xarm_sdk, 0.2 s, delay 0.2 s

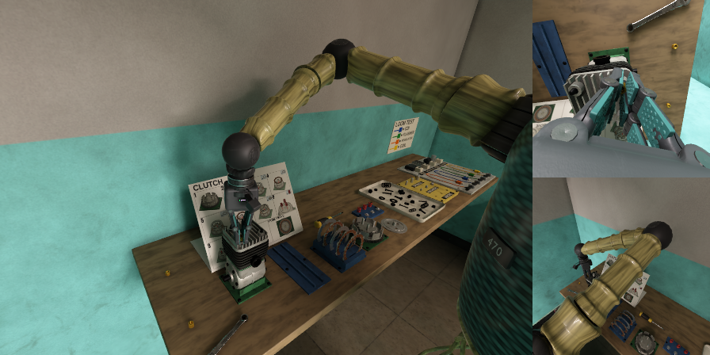R 637 -173 225, 0 0 -100, 89 45 0, 8. Base. Camera 453 347 642, 21 -89 -41, -97 -24 4
arm.set_servo_cartesian([636.7, -172.7, 225.5, 179.8, 0.1, 116.5])
arm.set_gripper_position(58)
base.move(0.0, 0.0, 0.0)

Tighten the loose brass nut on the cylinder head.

arm.set_servo_cartesian([638.0, -172.2, 225.2, 179.4, 0.1, 82.9])
arm.set_gripper_position(135)
